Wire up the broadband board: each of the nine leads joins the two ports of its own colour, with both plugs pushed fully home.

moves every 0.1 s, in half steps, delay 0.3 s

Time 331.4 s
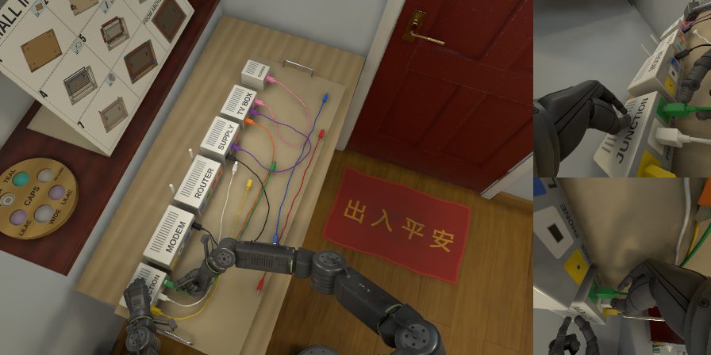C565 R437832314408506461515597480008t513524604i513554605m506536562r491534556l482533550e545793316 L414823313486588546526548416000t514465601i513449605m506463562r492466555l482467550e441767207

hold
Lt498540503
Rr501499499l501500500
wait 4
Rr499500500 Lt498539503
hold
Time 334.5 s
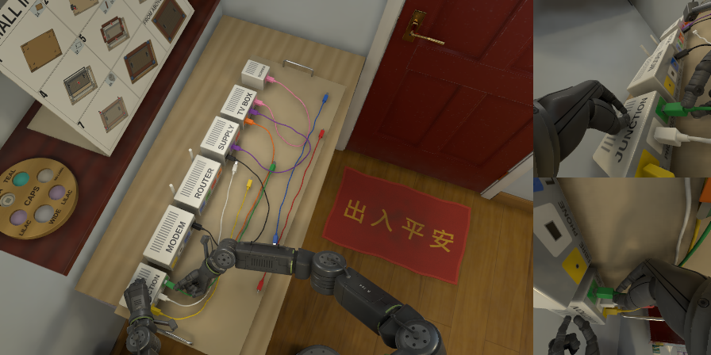C565 R437832314408506461515597480000t512532604i514547606m506536562r491534555l482533550e544793315 L414823313486588546526548416000t514464601i513449605m506463562r492466555l482467550e441768207

R488496507r500500498l500500498 L502530500
R486496507t504517493m500500497r500500498l500500498 L502532500
R484496507 Lt500540504
R482498507m500500497r500500498l500500498 L500534502
R480498507 L500534502t500541504
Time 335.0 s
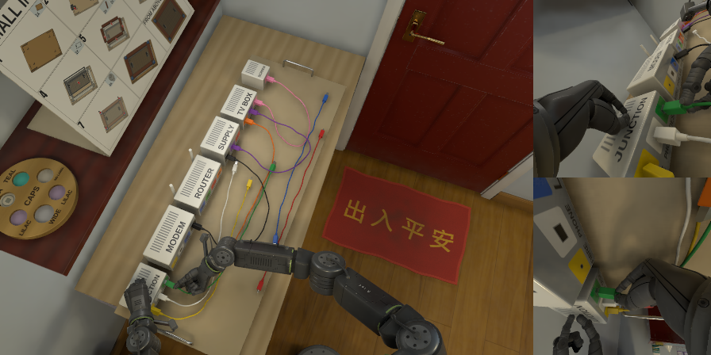C565 R436832315408506461515597480000t510534603i514547606m506536557r492534552l482533547e543792315 L414824313486588546526548416000t513464600i513449605m506463562r492466555l482467550e442768207

R478498507 L500534502
R477498509m500501499r500501498l500501499
Lt502542505
R478498507
R486498503 Lt503542505
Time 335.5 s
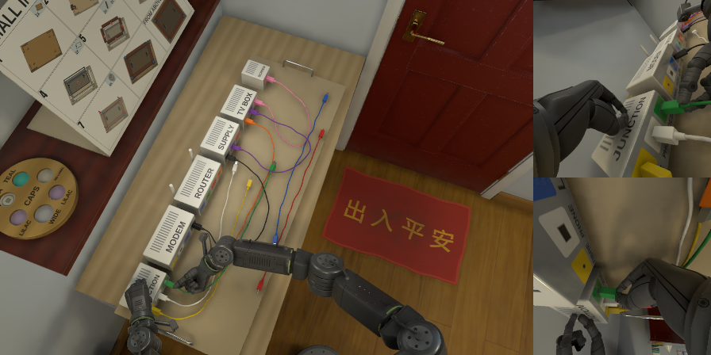C565 R436831315408507461516597480000t509535603i513548606m506537554r492534550l482533544e541791314 L414824313486588546526548416000t512463599i513449605m506463562r492466555l482467550e442769207

R494500498r500501499l500501499 L498530502
R498500496 L500528502t503542505
R498500498 Lt503541505
Lt503541505
hold
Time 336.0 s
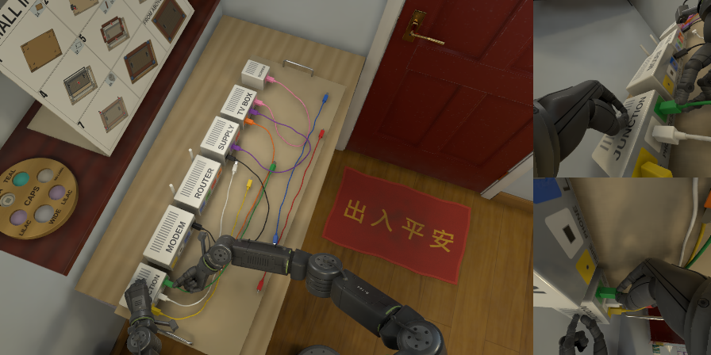C565 R435832316408507461516597480000t510535603i514549606m506537553r492535548l482535543e541792314 L414824313486588546526548416000t514463599i513449605m506463562r492466555l482467550e442769207

hold
Lt502540506
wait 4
Lt502541504
Lt502542504
Lt502543504
hold
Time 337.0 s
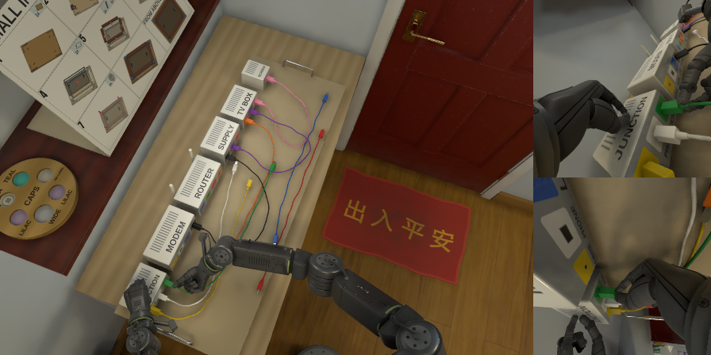C565 R435832315408506461515597480000t511535603i514548606m506537553r492536547l482535543e542792314 L414824313486588546526548416000t515463600i513449605m506463562r492466555l482467550e441768207

hold
hold
hold
Lt501542504
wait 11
Lt500541504
Lt500541505
L502530502
hold
hold
hold
hold
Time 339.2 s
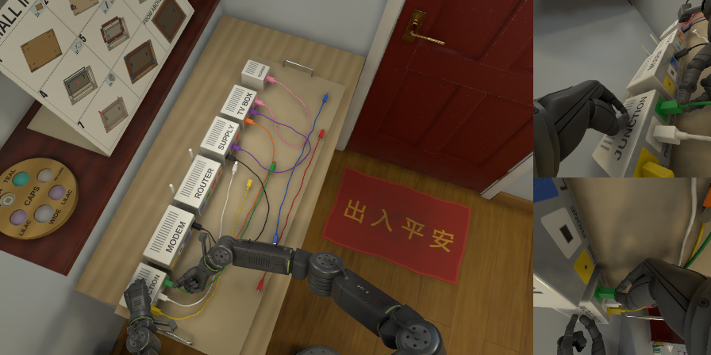C565 R435832315408506461515597480000t511535603i514548606m506537553r492536547l482535543e542792314 L414824313486588546526548416000t514463599i513449605m506463562r492466555l482467550e442768207

Lt501541505
hold
hold
Lt501540505
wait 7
Lt500540505
hold
Lt500539505
Lt500539506
hold
hold
Lt500538506
hold
hold
hold
hold
hold
Lt500537506
hold
hold
hold
hold
hold
hold
Lt499536506
hold
hold
hold
hold
hold
Lt499535506
Lt499535507
hold
hold
hold
Lt499536506
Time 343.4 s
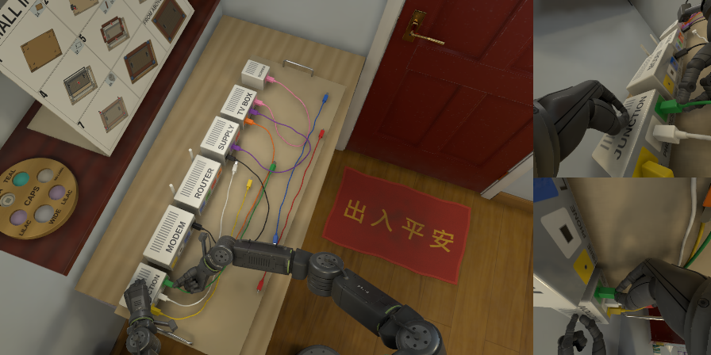C565 R435832315408506461515597480000t511535603i514548606m506537553r492536547l482535543e542792314 L414824312486588546526548416000t514462599i513449605m506463562r492466555l482467550e442768207

R496500500t504513495i503480492 L502524504t499544503i500494500
R498500500t503505498i501489495m500499503r500500501l501499503 L502512502t499546503
R500500500t502495500i500501498m500499506r500499505l501497504 L502496500t499548502
Rt502491501i499506499m500499508r500497506l501498506 L506478496t498547502
R510494505t503491501i499506500r500499506 L510466491498500498500t496544501
R527484516t503492501i499505500m500500504r500500505 L511464487500498496500t500537499
R535478522504496502500t501497500i500502500r500500502l500500501 L509470489500496494500t499526497
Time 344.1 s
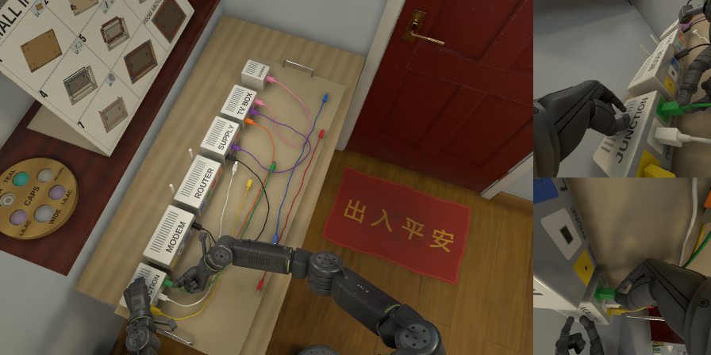C565 R435832316408506461515597480000t510532603i513549605m506536557r492535550l482533546e543792315 L414822314486588545526547416004t514470602i513444605m506463562r492466555l482467550e441766207

R531476520514490505500l500500501 Lt503512498
R523478513525484509500t499501500 Lt501487501
R514480507533478510500i500499500 Lt499474502
R510482505537474510500 Lt498474501
R506482504539472510500 L502498498
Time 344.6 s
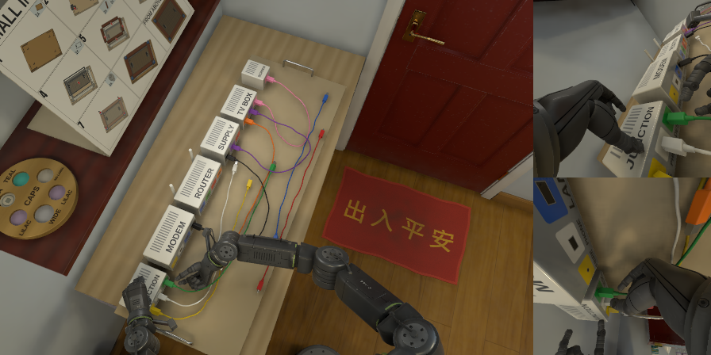C565 R439829319409507459514598485008t513524604i513554605m506536563r492534555l482533550e548792319 L415817312488589545529546416042t514508603i513443605m506463562r492466555l482467550e440760204

R506482504541472510500 Lt500492499
R504480504541474512500
R506480502541474512500
R506478502541472512500
R506476502541472510500
